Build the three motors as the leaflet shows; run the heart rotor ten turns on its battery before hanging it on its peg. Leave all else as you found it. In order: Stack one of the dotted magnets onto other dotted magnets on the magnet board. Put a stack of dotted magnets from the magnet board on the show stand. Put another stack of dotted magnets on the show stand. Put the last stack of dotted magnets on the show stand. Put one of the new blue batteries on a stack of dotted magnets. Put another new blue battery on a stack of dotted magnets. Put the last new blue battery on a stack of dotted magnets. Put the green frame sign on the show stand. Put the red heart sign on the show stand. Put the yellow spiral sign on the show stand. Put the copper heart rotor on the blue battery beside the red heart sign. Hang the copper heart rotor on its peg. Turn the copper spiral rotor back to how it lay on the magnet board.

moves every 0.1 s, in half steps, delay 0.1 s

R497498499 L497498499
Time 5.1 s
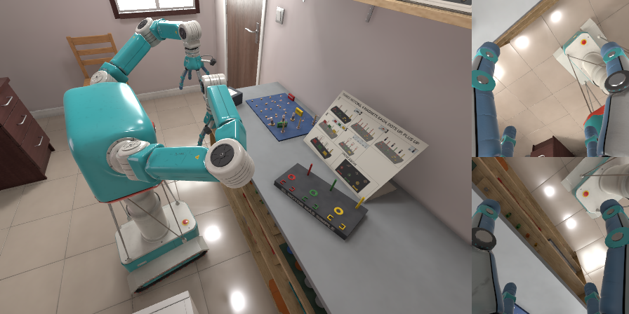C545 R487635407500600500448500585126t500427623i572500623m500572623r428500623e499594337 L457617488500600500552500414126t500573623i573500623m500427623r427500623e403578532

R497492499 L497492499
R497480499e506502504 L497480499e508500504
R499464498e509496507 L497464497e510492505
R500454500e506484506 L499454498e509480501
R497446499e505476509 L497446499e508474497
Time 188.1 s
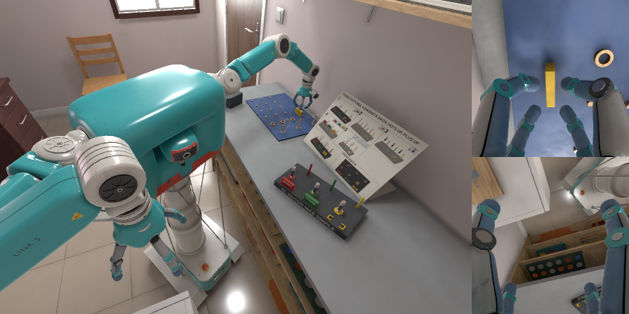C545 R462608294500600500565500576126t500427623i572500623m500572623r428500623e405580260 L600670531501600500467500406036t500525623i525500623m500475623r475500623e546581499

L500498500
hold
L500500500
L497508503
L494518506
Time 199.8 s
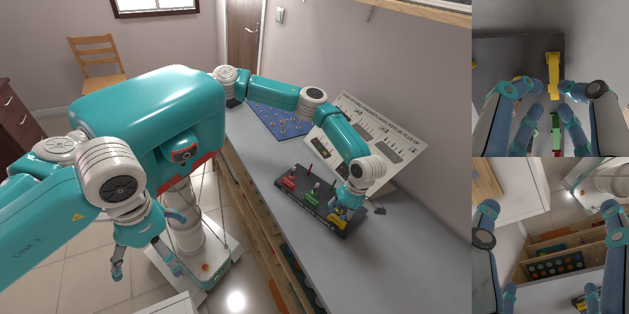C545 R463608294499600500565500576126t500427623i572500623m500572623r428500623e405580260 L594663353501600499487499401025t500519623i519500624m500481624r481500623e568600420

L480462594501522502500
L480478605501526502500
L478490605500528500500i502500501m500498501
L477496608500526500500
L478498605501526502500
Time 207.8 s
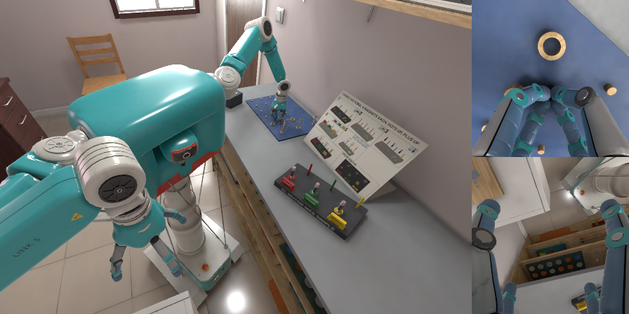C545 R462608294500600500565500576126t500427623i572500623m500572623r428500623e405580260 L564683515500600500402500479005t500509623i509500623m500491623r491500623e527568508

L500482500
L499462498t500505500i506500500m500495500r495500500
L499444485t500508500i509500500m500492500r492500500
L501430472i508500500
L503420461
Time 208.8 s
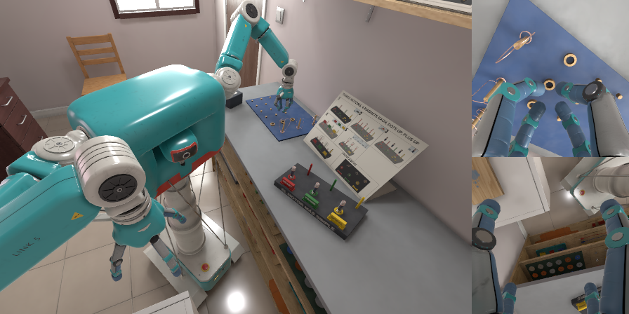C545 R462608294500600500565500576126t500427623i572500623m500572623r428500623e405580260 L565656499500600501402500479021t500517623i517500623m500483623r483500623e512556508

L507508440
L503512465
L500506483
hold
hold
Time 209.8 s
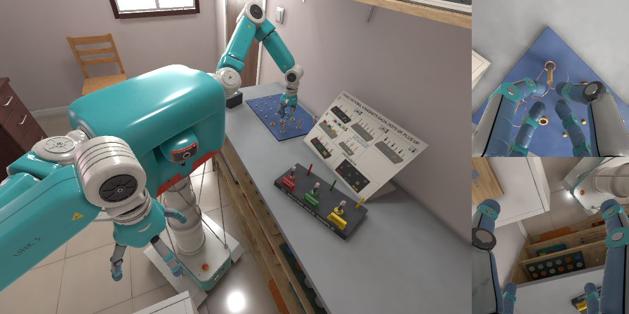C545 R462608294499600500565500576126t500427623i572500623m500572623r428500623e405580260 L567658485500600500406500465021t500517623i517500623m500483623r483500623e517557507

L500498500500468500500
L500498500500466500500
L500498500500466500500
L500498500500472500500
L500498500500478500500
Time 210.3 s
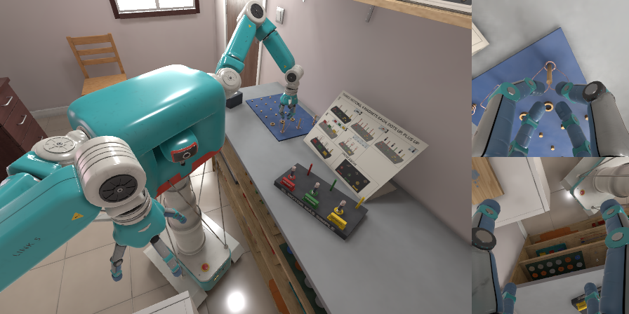C545 R462608294500600500565500576126t500427623i572500623m500572623r428500623e405580260 L567657485500600500422500437021t500517623i517500623m500483623r483500623e518556506

L498498501500486500500
hold
hold
hold
L501510502499504498500
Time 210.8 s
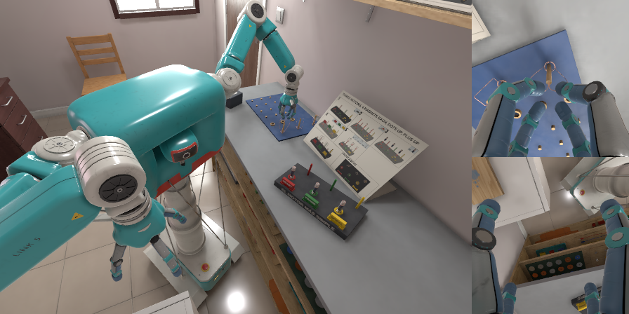C545 R462608294500600500565500576126t500427623i572500623m500572623r428500623e405580260 L567658485500600500430500429021t500517623i517500623m500483623r483500623e518555506

L501522502499506498500
L499524503500504500500
L499522503
L500518500
L498514501
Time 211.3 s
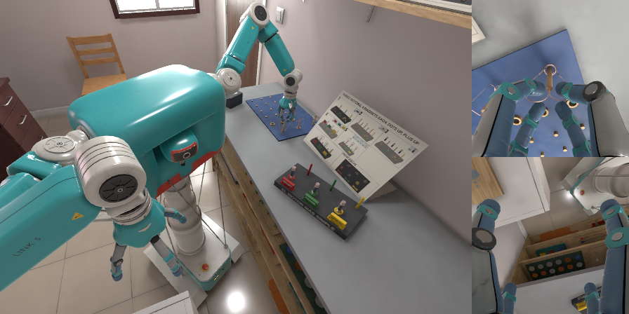C545 R462608294500600500565500576126t500427623i572500623m500572623r428500623e405580260 L567663486500600500428500431021t500517623i517500623m500483623r483500623e522557505

L498508501
L500502500
hold
hold
Lt500496500i496500500m500504500r504500500
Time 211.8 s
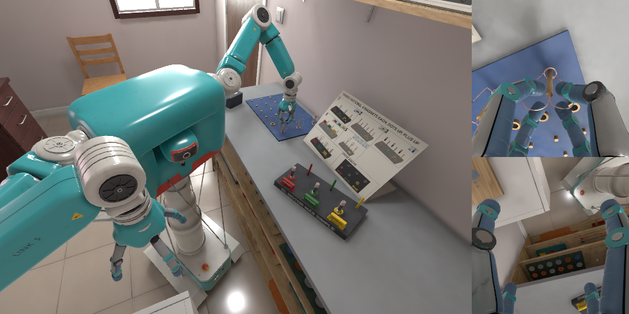C545 R462608294500600500565500576126t500427623i572500623m500572623r428500623e405580260 L567665485500600500428500431021t500517623i517500623m500483623r483500623e523558505

Li495500500
Lt500495500i495500500m500505500r505500500
Lt500495500i495500500m500505500r505500500
Lt500496500i495500500m500505500r505500500
Lt500499500i497500499m500502499r502500499
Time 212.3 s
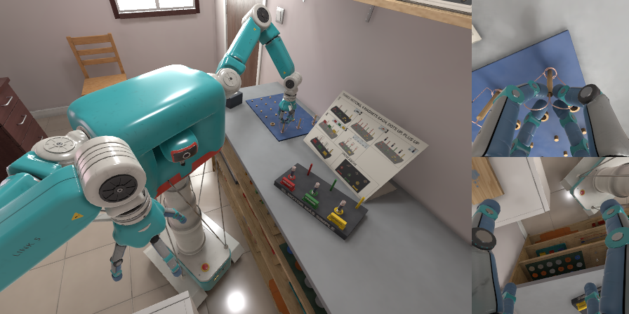C545 R462608294500600500565500576126t500427623i572500623m500572623r428500623e405580260 L567665485500600500428500431011t500512623i513500623m500487623r488500623e523558505

Lt500498500i497500500m500502500r502500500
Li497500499m500502499r502500499
Li499500500m500501500r501500500
Lt500499499i498500499m500502499r502500499
Lt500499500i501500500m500501500r501500500
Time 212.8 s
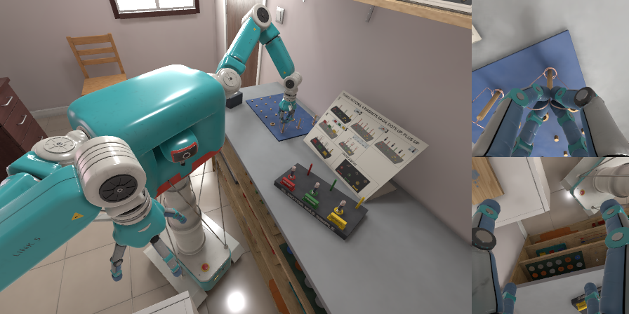C545 R462608294500600500565500576126t500427623i572500623m500572623r428500623e405580260 L567665485500600500428500431005t500509623i509500623m500491623r491500623e523558505

Lt500499500i501500500
Lt500500501i501500500
L498496501i499500500
L498490501i499500500
L500482500t500500499e487500507
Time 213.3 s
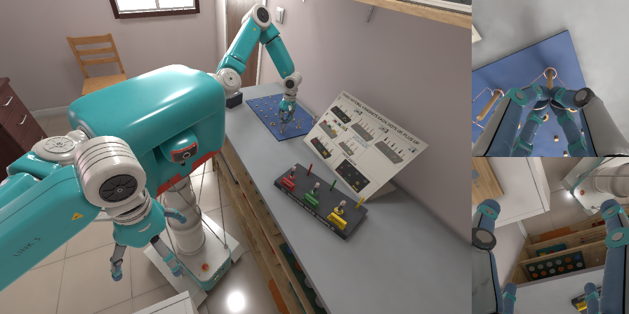C545 R462608294499600500565500576126t500427623i572500623m500572623r428500623e405580260 L567665486500600500428500431005t500509624i509500623m500491623r491500623e523558505

L500476500
L498474501
L498472501
L499472498
L500482500
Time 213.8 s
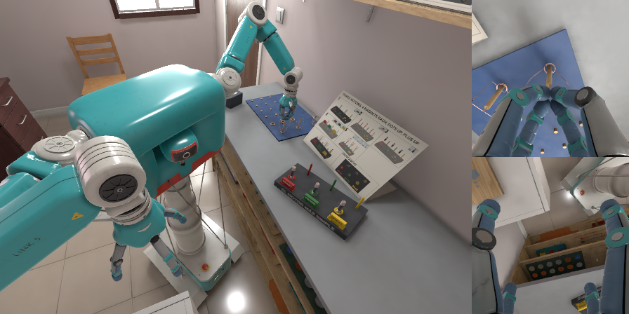C545 R462608294499600500565500576126t500427623i572500623m500572623r428500623e405580260 L567659485500600500428500431005t500509623i509500623m500491623r491500623e518556506

hold
hold
hold
hold
hold
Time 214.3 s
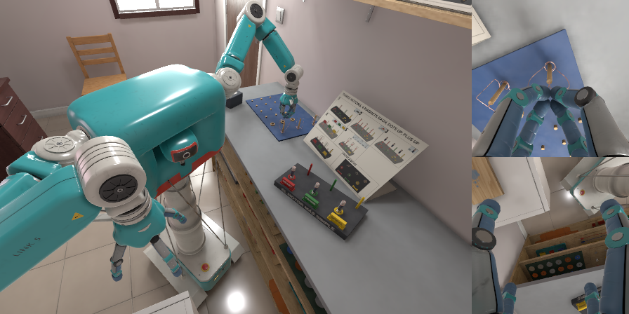C545 R462608294499600500565500576126t500427623i572500623m500572623r428500623e405580260 L567657485500600500428500431005t500509623i509500623m500491623r491500623e518556506

hold
hold
hold
hold
hold
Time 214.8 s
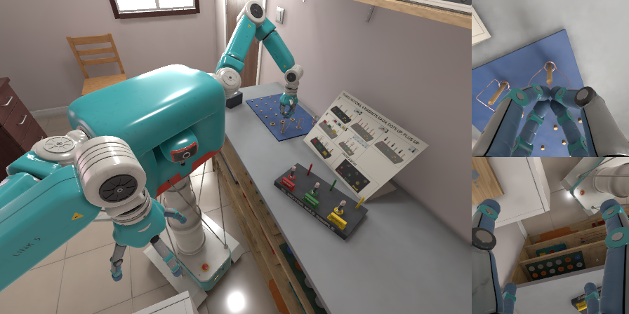C545 R462608294499600500565500576126t500427623i572500623m500572623r428500623e405580260 L567657485500600500428500431005t500509623i509500623m500491623r491500623e518556506

hold
hold
hold
hold
hold
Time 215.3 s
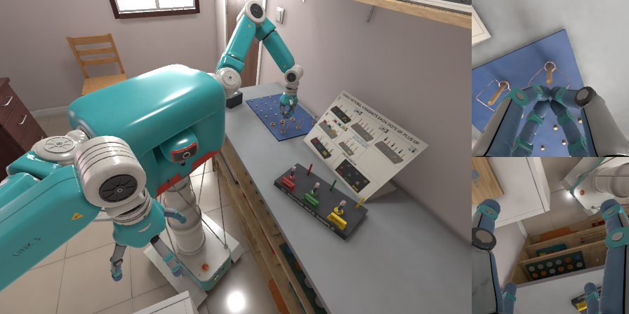C545 R462608294500600500565500576126t500427623i572500623m500572623r428500623e405580260 L567657485500600500428500431005t500509623i509500623m500491623r491500623e518556506

hold
hold
hold
hold
hold
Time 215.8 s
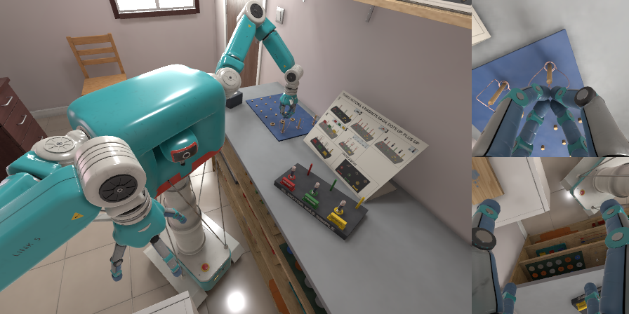C545 R462608294500600500565500576126t500427623i572500623m500572623r428500623e405580260 L567657485500600500428500431005t500509623i509500623m500491623r491500623e518556506

hold
hold
L497492510
L492486520
L484484539
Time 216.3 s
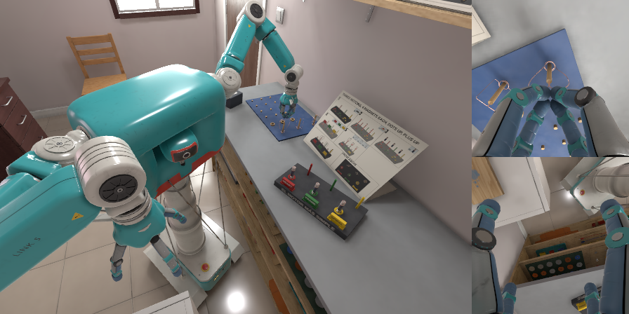C545 R463608294499600500565500576126t500427623i572500623m500572623r428500623e405580260 L567657486500600500428500431005t500509623i509500623m500491623r491500623e517556506

L477490561
L472506576
L470528578
L475554566
L480572552e529530511
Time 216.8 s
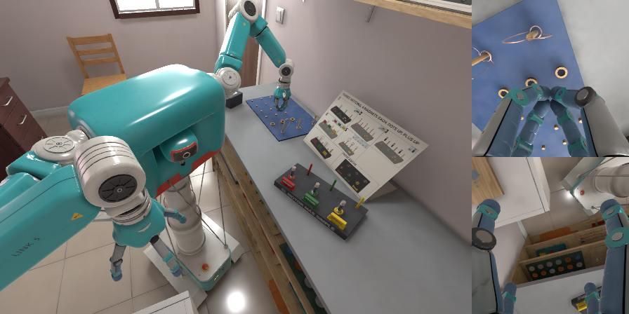C545 R462608294500600500565500576126t500427623i572500623m500572623r428500623e405580260 L560660504500600499428500431005t500509623i509500623m500491623r491500623e511555508

L485574541503502501500e537534508
L487566534
L491554522
L496544512
L498534507
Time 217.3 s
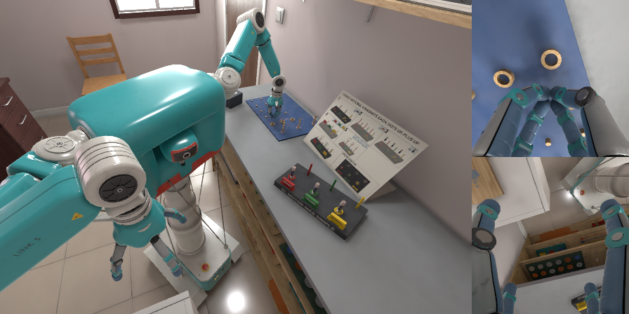C545 R462608294500600500565500576126t500427623i572500623m500572623r428500623e405580260 L557677513500600500427500431005t500509623i509500623m500491623r491500623e519562509

L499526503
L500514500
hold
hold
hold
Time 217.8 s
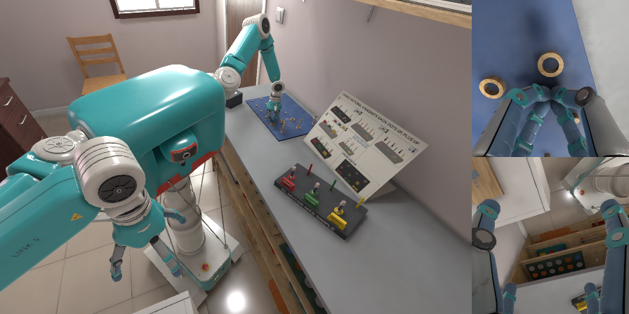C545 R462608294500600500565500576126t500427623i572500623m500572623r428500623e405580260 L556683513500600500427500431004t500509623i508500623m500491623r491500623e524565509

hold
L498484501t500499501
L499464498t500505501i506500501m500495501r495500501
L504444486t500508500i509500500m500492500r491500500
L508430474i508500500m500492500r492500500
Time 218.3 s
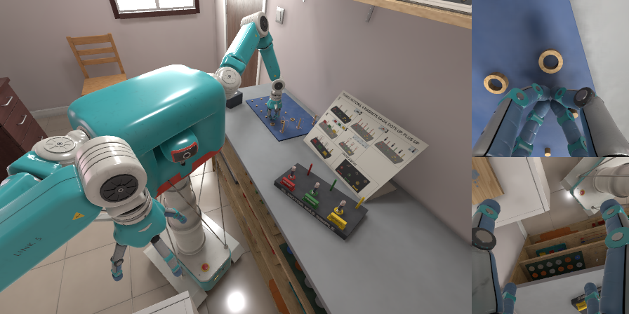C545 R463608295499600500565500576126t500427623i572500623m500572623r428500623e405580260 L557679513500600500427500431006t500510624i509500623m500491623r491500623e521563509

L515418463
L518414455
L520426442498500501500e469478496
L526444429e490490497
L530472424
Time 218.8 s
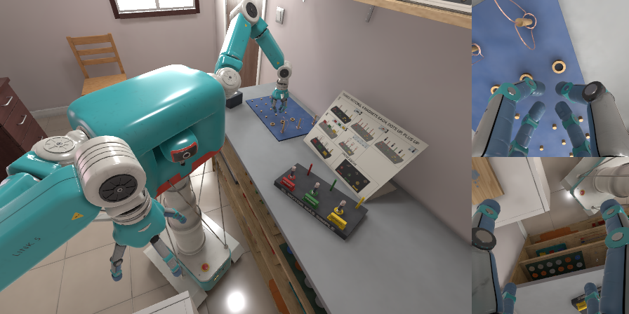C545 R462608294500600500565500576126t500427623i572500623m500572623r428500623e405580260 L560659502500600500427500432021t500517623i517500623m500483623r483500623e510554508

L527496427
L519508447
L511510466
L505506483
L501502496
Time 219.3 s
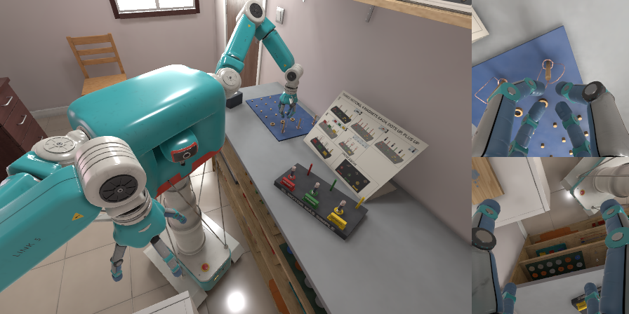C545 R463608294499600500565500576126t500427623i572500623m500572623r428500623e405580260 L567657486499600500427500431021t500517623i517500623m500483623r483500623e518556506

hold
hold
hold
hold
hold
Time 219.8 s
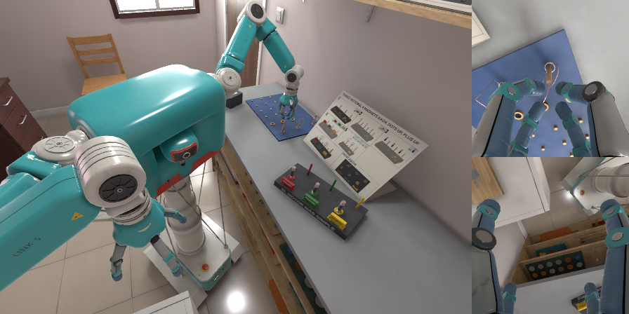C545 R462608294500600500565500576126t500427623i572500623m500572623r428500623e405580260 L567658485500600500427500432021t500517623i517500623m500483623r483500623e518556506

hold
hold
hold
hold
hold
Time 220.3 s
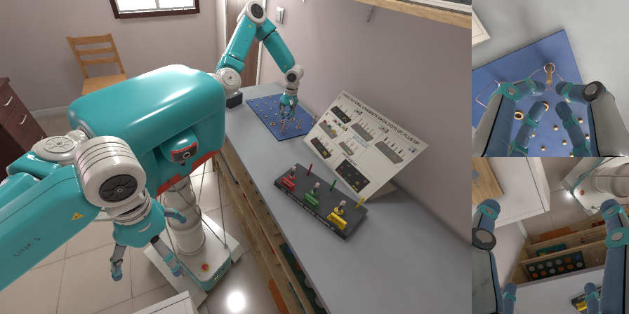C545 R462608294499600500565500576126t500427623i572500623m500572623r428500623e405580260 L567658485500600500427500432021t500517623i517500623m500483623r483500623e518556506

L501508502500506500500
L499520503499512498500
L498524501499510498500
L498520501
L498518501500502500500
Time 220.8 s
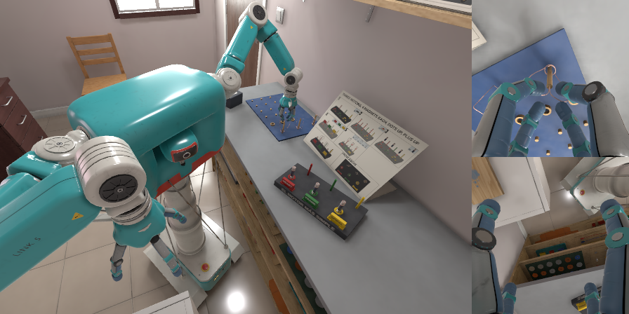C545 R463608294500600500565500576126t500427623i572500623m500572623r428500623e405580260 L567661485500600500423500436021t500517623i517500623m500483623r483500623e520557506

L500516500
L500510500
hold
hold
hold
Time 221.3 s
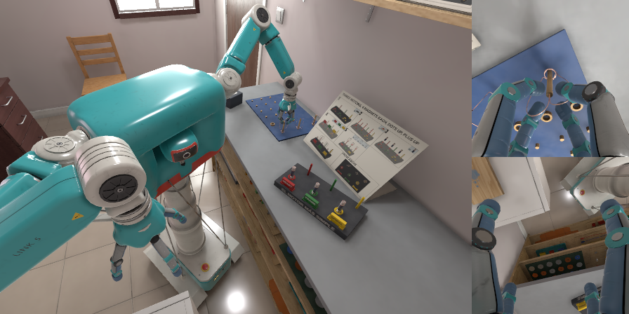C545 R462608294500600500565500576126t500427623i572500623m500572623r428500623e405580260 L567665485500600500423500437021t500517623i517500623m500483623r483500623e523559506

Lt500495500i494500500m500505500r505500500
hold
Lt500495500m500505500r505500500
Lt500495500i494500500m500505500r506500500
Lt500498500i497500499m500503499r503500499
Lt500498500i497500499m500503499r503500499
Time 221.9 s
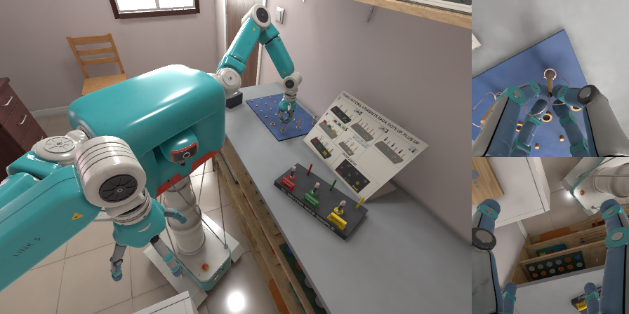C545 R462608294500600500565500576126t500427623i572500623m500572623r428500623e405580260 L567665485500600500423500437010t500511623i512500624m500488623r488500623e523559506

Lt500499499i497500498m500503499r503500499
Lt500498499
Lr501500499
Li499500500
hold
